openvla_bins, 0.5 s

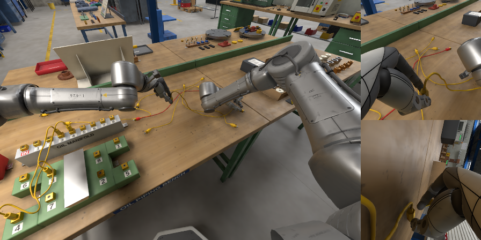R 327 -68 778, 76 64 10, 46 -64 62, 8, tips 16 34 134, 17 69 134, 6 47 80, -11 43 70. L -45 -93 624, 52 60 61, -2 72 -69, 2, tips 16 -38 135, 17 -63 136, 7 -49 67, -11 -47 60. Base. Head -9 46. Camera 537, 0 -69 -72

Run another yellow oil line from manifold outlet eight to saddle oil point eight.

128 135 135 128 128 128 38 127 118 131 127 135 131 128 128 129 128 128 129 128 128 128 128 128 128 0 128 128 128 128 128 128 128 128 128 128 128 128 128 128 128 128 128
